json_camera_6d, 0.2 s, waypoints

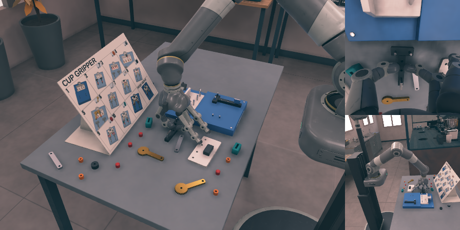R 13 53 1135, 7 81 58, 87 23 -43, 9, tips 0 -19 157, 30 117 163, 0 13 158, -30 111 168. Base. Camera 750, 0 -79 -61
{"arm": {"position": [0.013, 0.053, 1.135], "rotation": [0.484, -0.533, 0.694, 0.872, 0.228, -0.433], "gripper": 0.009, "thumb": [0.000, -0.019, 0.157], "index": [0.030, 0.117, 0.163], "middle": [0.000, 0.013, 0.158], "ring": [-0.030, 0.111, 0.168]}, "base": [0.000, 0.000, 0.000]}

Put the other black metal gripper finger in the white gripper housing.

{"arm": {"position": [0.013, 0.045, 1.128], "rotation": [0.484, -0.533, 0.694, 0.872, 0.228, -0.434], "gripper": 0.000, "thumb": [0.000, -0.015, 0.155], "index": [0.030, 0.109, 0.169], "middle": [0.000, 0.009, 0.157], "ring": [-0.030, 0.110, 0.169]}, "base": [0.000, 0.000, 0.000]}
